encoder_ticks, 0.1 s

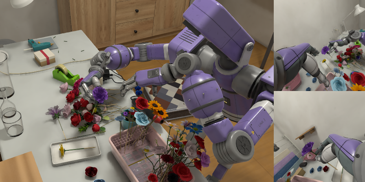R joints 15 60 30 110 118 -41 19, 496 -320 952, 27 90 -34, 96 -24 15, 1, tips 15 37 124, 24 54 125, 6 53 126, -10 41 64. L joints 117 7 -54 114 61 -88 56, 425 -161 1051, 0 -30 -95, -73 66 -20, 96, tips 15 12 123, 21 -106 124, 4 -106 125, -13 -107 122. Torso joints 303. Base. Camera 1058 392 1737, -58 -52 -63, -70 71 6
2215,2725,2385,3304,3388,1583,2268,1,15,37,124,24,54,125,6,53,126,-10,41,64,3376,2130,1434,3344,2741,1043,2688,96,15,12,123,21,-106,124,4,-106,125,-13,-107,122,303,0,0,2048

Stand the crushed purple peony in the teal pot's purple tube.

2101,2676,2477,3390,3349,1638,2391,0,15,39,123,24,53,125,6,52,125,-10,41,64,3376,2130,1434,3345,2740,1043,2689,96,15,12,123,21,-106,124,4,-106,125,-13,-107,122,303,0,0,2048
